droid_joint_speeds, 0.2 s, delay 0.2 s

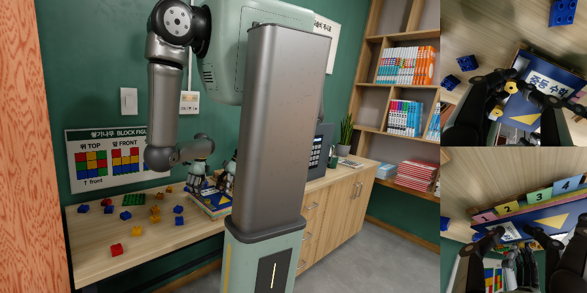R joints 25 45 -73 101 -40 -18 -62, 325 -74 58, -1 53 -85, -100 4 4, 31, tips 0 -25 145, 23 103 129, 0 24 147, -23 103 129. L joints -2 8 -51 98 46 -95 126, 325 43 64, -4 5 -100, 51 -86 -6, 16, tips 0 14 143, 23 -3 142, 0 -20 146, -23 -13 145. Torso joints 917. Base. Camera -562 388 534, 86 -43 -26, -43 -90 7

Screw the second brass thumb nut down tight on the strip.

[0.00, 0.00, 0.00, 0.00, 0.00, 0.00, 0.00, 0.73, 0.000, 0.000, 0.000, 0.000, 0.000, 0.000, 0.000, 0.000, 0.000, 0.000, 0.000, 0.000, -0.12, 0.06, 0.16, 0.12, -0.94, 0.11, -1.46, 0.99, 0.000, 0.008, 0.011, 0.000, -0.009, 0.003, 0.000, -0.006, 0.004, 0.000, -0.007, 0.005, 0.000, 0.000, 0.000, 0.00]
